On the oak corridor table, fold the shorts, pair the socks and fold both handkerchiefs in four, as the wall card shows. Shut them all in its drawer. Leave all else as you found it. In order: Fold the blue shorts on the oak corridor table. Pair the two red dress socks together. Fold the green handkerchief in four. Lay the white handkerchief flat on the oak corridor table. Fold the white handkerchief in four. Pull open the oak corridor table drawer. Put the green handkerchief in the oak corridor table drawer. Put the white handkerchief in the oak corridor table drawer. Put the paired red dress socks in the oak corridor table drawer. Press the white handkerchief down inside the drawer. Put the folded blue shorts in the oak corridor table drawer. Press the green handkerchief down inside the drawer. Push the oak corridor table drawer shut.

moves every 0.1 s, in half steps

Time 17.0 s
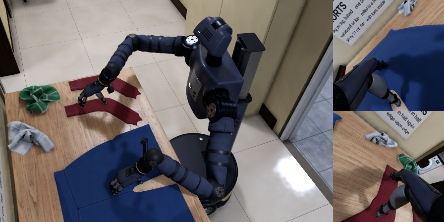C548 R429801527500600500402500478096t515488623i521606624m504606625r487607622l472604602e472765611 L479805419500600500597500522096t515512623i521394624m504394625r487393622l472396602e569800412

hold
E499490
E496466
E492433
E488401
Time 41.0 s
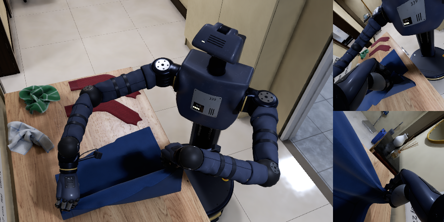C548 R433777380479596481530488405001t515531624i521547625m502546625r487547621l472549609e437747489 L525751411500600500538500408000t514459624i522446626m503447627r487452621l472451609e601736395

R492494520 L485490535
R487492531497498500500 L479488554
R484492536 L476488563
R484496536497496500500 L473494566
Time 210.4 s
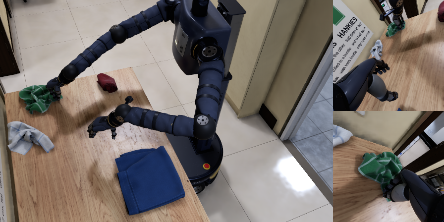C548 R377808543498600499405499530000t514536626i521546624m504547626r487547622l472549609e455742595 L451785468500600500595500470070t515496624i521411625m504411625r488411622l473408608e548725435

Rt501514496i500498499m500498499
Rt503525490i499491496m500495497
Rt505538484i498485493m501492495
Rt505539482i497485492m501491495
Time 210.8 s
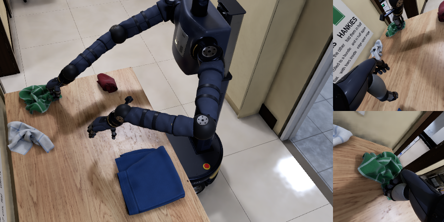C548 R377808543498600500405499530000t514541625i522545624m505546625r487547622l472549609e455742595 L451785468500600500595500470070t515496624i521411625m504411625r488411622l473408608e548725435

L497500501
Ri497483491
R499508502
hold
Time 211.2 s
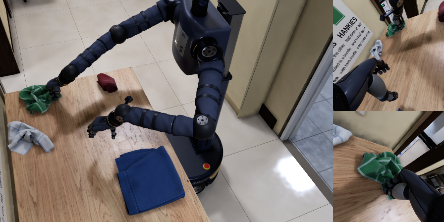C548 R377808543498600500405498530000t513545625i522548625m504547625r487547622l472549609e455742595 L450785468500600500595500470070t515496624i521411625m504411625r488411622l473408608e548725435

hold
L498502499
hold
R501504503
R506490500502498501500
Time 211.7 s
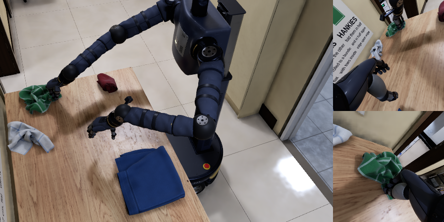C548 R377808543498600500405498530000t513545625i522548625m504547626r487547622l472549609e455742595 L450785468500600500595500470070t515496624i521411625m504411625r488411622l473408608e548725435

R513472499501496503500
R518458498500496504500i496482491
R517458500500496504500e482484534 L502498501
R511474500
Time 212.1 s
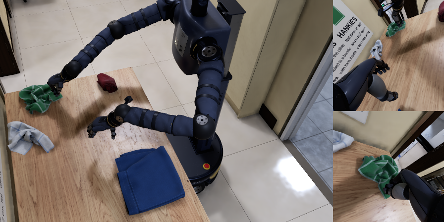C548 R380800543495600501404495527000t513545625i522548625m504547626r487547622l472549609e452741602 L450785468500600500595500470070t515496624i521411625m504411625r488411622l473408608e548725435

Rt502498500i499502501m500503500r500504500l500504500
hold
Rm500502499
hold
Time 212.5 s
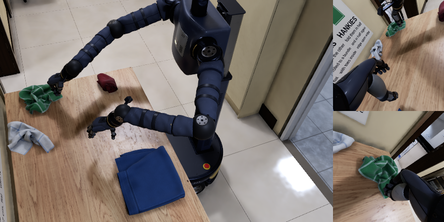C548 R380800543495600501404495527000t513541625i521549625m504550625r487551622l472553609e451740603 L450785468500600500595500470070t515496624i521411625m504411625r488411622l473408608e548725435

Rt502504499i500500499
Rt502505499
Rt502503499i500501500
Rt502502499i500503501
L499500502
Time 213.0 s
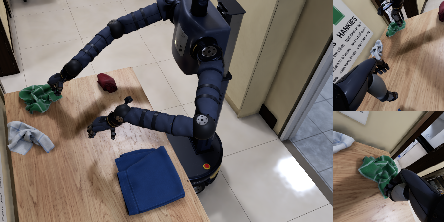C548 R381800543495600501404495527000t513541625i521549625m504550625r487551622l472553609e451740603 L450785468500600500595500470070t515496624i521411625m504411625r488411622l473408608e548725435

R499498502t502503499
Rt502504499i500501500
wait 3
Ri501502500
Rt502503499
hold
Rt501503499i500503501
hold
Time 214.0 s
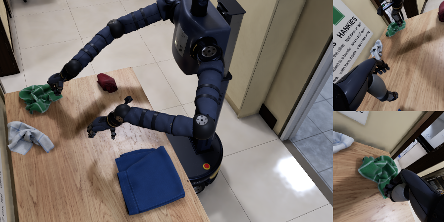C548 R380800543495600501404495527000t513540625i522548625m504550625r487551622l472553609e451740603 L450785468500600500595500470070t515496624i521411625m504411625r488411622l473408608e548725435

Ri500503500
Rt501504499i500501500
hold
Rt501503499
hold
Ri501503500
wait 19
R499502504500498500500
R496504505500496500500t501499499i501509502m500503500r500503500l500503500
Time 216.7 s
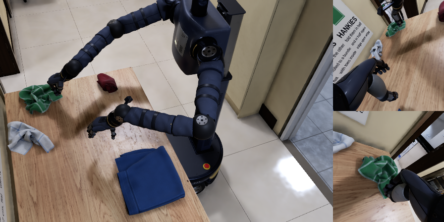C548 R380800543495600501404495527000t513541624i522548625m504550625r487551622l472553609e451740603 L450785468500600500595500470070t515496624i521411625m504411625r488411622l473408608e548725435

R493504508501494498500t501490500i501514502m500507500r500507500l499509501
R492504510501494498500t501481500i502521501m500518501r500518501l499515500
R489506511499492497500t501482500i500519500m501514500r500514500l500516500
R489506511499492497500i499514499m500512500l501511499
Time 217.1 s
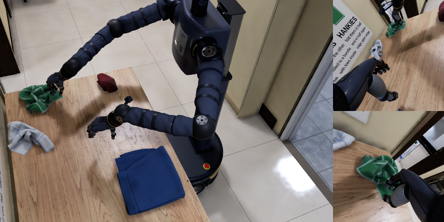C548 R379801545497600501402497522026t514525624i523566627m504565626r487566622l471567610e451740605 L450785468500600500595500470070t515496624i521411625m504411625r488411622l473408608e548725435

R490506513499494497500i499506499m500506500r500506499l501507499
R491506512501494498500t500499500i499502499
R492504510501494498500
R493502508499494497500t500501500i500500499
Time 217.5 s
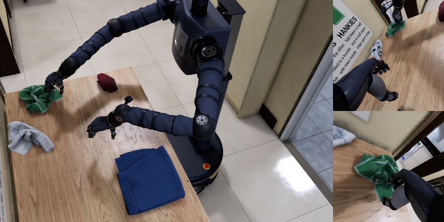C548 R377802547498600501401498517036t514521624i521572626m504571625r487571622l472574609e450740607 L450785468500600500595500470070t515496624i521411625m504411625r488411622l473408608e548725435

R493502506498494499500i500499500
R496502505500496500500t501501500
R499502504
hold
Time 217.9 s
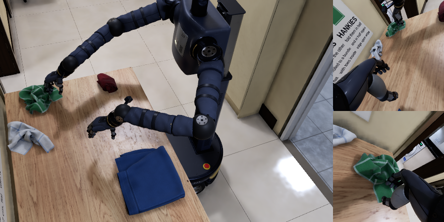C548 R376803548499600500401499514034t515522624i521571626m504571625r487572622l472574609e450741608 L450785468500600500595500470070t515496624i521411625m504411625r488411622l473408608e548725435

hold
hold
R500506500
R500514500
R500520500
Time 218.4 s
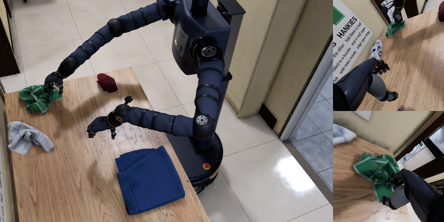C548 R376804548499600500401499514034t515522624i521571626m504571625r487572622l472574609e451741607 L450785468500600500595500470070t515496624i521411625m504411625r488411622l473408608e548725435

R500520500
R503518499
R503516499
R499510502
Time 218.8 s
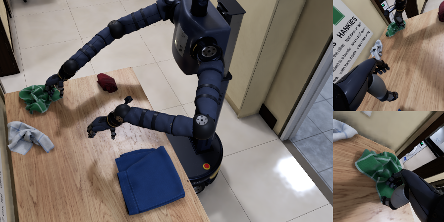C548 R376808548499600500401499514034t515522624i521571626m504571625r487572622l472574609e452743606 L450785468500600500595500470070t515496624i521411625m504411625r488411622l473408608e548725435

R499506502
R500506500 L500500500
hold
R499506502t500503501i500495500m500495500r500496500l500495500
Rt500504501i500494500r500495500l500494500
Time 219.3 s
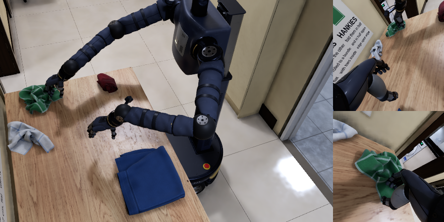C548 R376808548499600500401499514033t515522624i521570626m504570626r487571622l472573609e452743606 L450785468500600500595500470070t515496624i521411625m504411625r488411622l473408608e548725435

R500506500i500494500m500494500r500495500
Rt500506500i500494500m500494500r500495500l500495500
Rt501507500i500494500m500494500r500495500l500495500
R499508504t501508500i500493500m500494500r500495500l500495500
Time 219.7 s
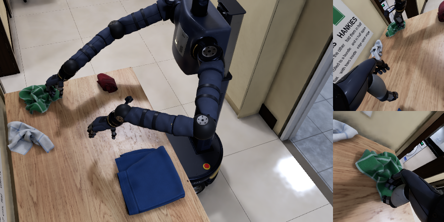C548 R376808548499600500401499514021t514526625i521562626m504562626r487564622l472566609e452743606 L451785468500600500595500470070t515496624i521411625m504411625r488411622l473408608e548725435

Rt501507500i500493500m500494500r500495500l500495500
Rt501508499i500493499m500494499r500495500l500495500
Rt500508499i500493499m500494499r500495500l500495500
Rt500508500i500494500m500495500r500495500l501495500
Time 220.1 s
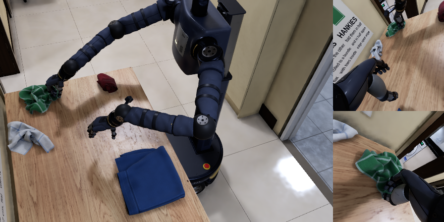C548 R376808548499600500401499514006t515534625i521553625m504555625r487558622l472559609e452743606 L451785468500600500595500470070t515496624i521411625m504411625r488411622l473408608e548725435

Rt500506500i500495500m500496500r500495500l501495500
Rt501506500i500495499m500495500r500495500l500495500
Rt501508500m500495500r500495500l500496500
Rt501510497i499495498m500498499r500494500l500494500
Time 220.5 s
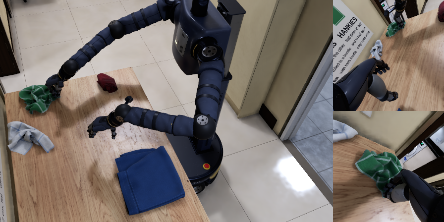C548 R376808548499600500401499514000t515536626i522551626m503551626r487552622l472553609e452743606 L451785468500600500595500470070t515496624i521411625m504411625r488411622l473408608e548725435

Rt502524491i498487495m501494496
R499510504t504535483i497480491m501490494
Rt505538481i497479490m501489494
hold
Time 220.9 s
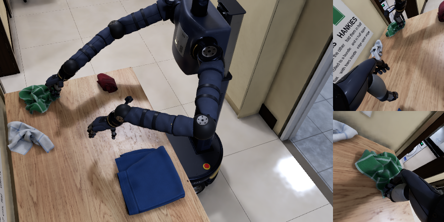C548 R376808548499600500401499514000t514538625i521550625m502553626r487547622l472549609e452743606 L450785468500600500595500470070t515496624i521411625m504411625r488411622l473408608e548725435

hold
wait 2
Rm503489495
R502502501
R506490500500498500500
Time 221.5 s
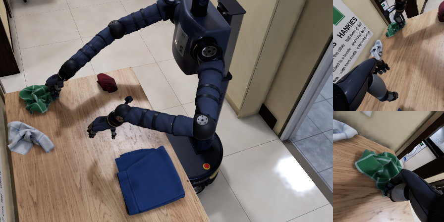C548 R376808548499600500401499514000t515540625i521551626m502551626r487547622l472549609e452743606 L450785468500600500595500470070t515496624i521411625m504411625r488411622l473408608e548725435

R509476499501496503500
R511462498500494506500
R516454498500492506500t505534483
R517454496500492504500
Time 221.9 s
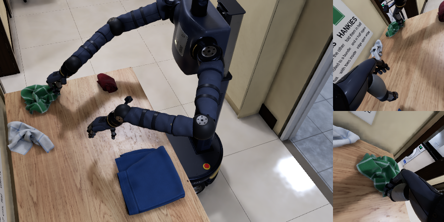C548 R378801547495600500401495510000t515542625i521551626m502550626r487547622l472549609e450741612 L450785468500600500595500470070t515496624i521411625m504411625r488411622l473408608e548725435

R514458497500492504500e489480524
R511462498500494504500
R510468497500496504500
R507478498501496503500
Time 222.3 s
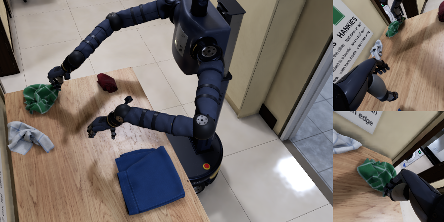C548 R381793547492600501400492505000t515542625i521551626m502550626r487547622l472549609e448738617 L450785468500600500595500470070t515496624i521411625m504411625r488411622l473408608e548725435

R504486500
hold
hold
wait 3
R501500498
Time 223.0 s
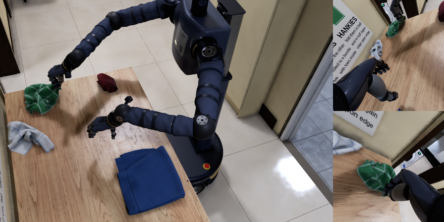C548 R381791547491600501400491504000t515542625i521551626m502550626r487547622l472549609e448737617 L450785468500600500595500470070t515496624i521411625m504411625r488411622l473408608e548725435

hold
hold
hold
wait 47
R502480501499496504500
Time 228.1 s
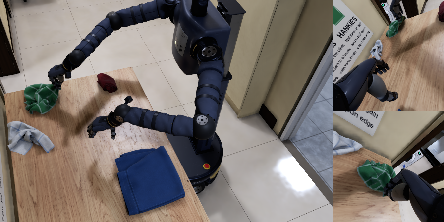C548 R381791546491600501400491504000t515542625i521551626m502550626r487547622l472549609e448737617 L450785468500600500595500470070t515496624i521411625m504411625r488411622l473408608e548725435

R504460501500494506500
R504440501498492510500
R506430500499488513500
R508424501499486513500e490466531
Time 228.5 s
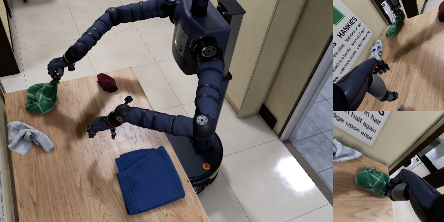C548 R382778546483599499402483496000t514542625i521551626m502550626r487547622l472549609e447734622 L450785468500600500595500470070t515496624i521411625m504411625r488411622l473408608e548725435

R511424500499488513500
R511426500499488513500
R513426501499488513500
R513426501498486512500 L500500500
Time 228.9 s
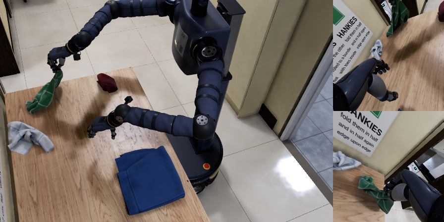C548 R384762546474597497404474487000t514542625i521551626m502549626r487547622l472549609e445727628 L450785468500600500595500470070t515496624i521411625m504411625r488411622l473408608e548725435

R515426499497486514500e498470532
R519426496496484516500
R521426495495484517500
R524426494495484517500
